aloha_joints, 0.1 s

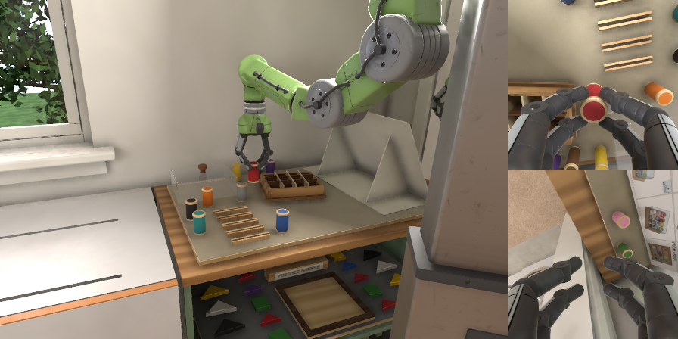R joints -9 37 33 28 158 101 54, 709 -52 250, 22 20 -96, -27 95 14, 24, tips 18 -20 147, 18 20 147, -18 20 147, -18 -20 147. L joints 48 -13 53 62 133 129 21, 348 500 145, -1 0 -100, -43 90 0, 11, tips 19 14 146, 18 -13 147, -18 -13 147, -18 14 146. Torso joints 832. Base. Camera -588 233 494, 90 26 -35, 28 -96 1
[0.845, -0.222, 0.917, 1.090, 2.326, 2.252, 0.361, 0.09, 0.019, 0.014, 0.146, 0.018, -0.013, 0.147, -0.018, -0.013, 0.147, -0.018, 0.014, 0.146, -0.164, 0.649, 0.585, 0.485, 2.757, 1.764, 0.939, 0.19, 0.018, -0.020, 0.147, 0.018, 0.020, 0.147, -0.018, 0.020, 0.147, -0.018, -0.020, 0.147, 0.832, 0.000, 0.000, 0.000]

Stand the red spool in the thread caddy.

[0.747, -0.066, 0.827, 1.008, 2.358, 2.215, 0.483, 0.00, 0.018, 0.012, 0.146, 0.018, -0.009, 0.145, -0.018, -0.010, 0.145, -0.018, 0.010, 0.145, -0.163, 0.649, 0.585, 0.485, 2.757, 1.764, 0.938, 0.19, 0.018, -0.020, 0.146, 0.018, 0.020, 0.147, -0.018, 0.020, 0.147, -0.018, -0.020, 0.147, 0.832, 0.000, 0.000, 0.000]
